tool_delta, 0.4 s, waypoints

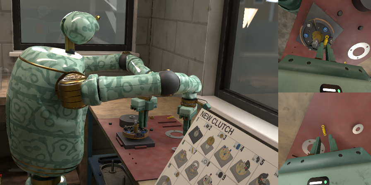R 234 516 1407, 0 100 0, -41 0 -91, 26. L 41 488 1395, 0 100 0, 76 0 65, 9. Base. Camera 571, 1 24 97, 100 -5 0

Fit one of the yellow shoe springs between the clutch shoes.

R500500500 L500501503500500499491 B500500500
